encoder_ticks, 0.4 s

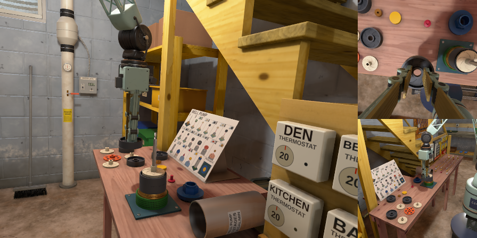R joints 58 15 125 2 40 31, 330 -465 192, 2 0 -100, -100 0 -2, 29. Torso joints 14. Camera -472 -287 386, 90 -41 -15, -40 -91 7
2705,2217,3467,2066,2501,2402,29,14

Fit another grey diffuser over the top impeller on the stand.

2784,2157,3432,2049,2604,2337,20,14
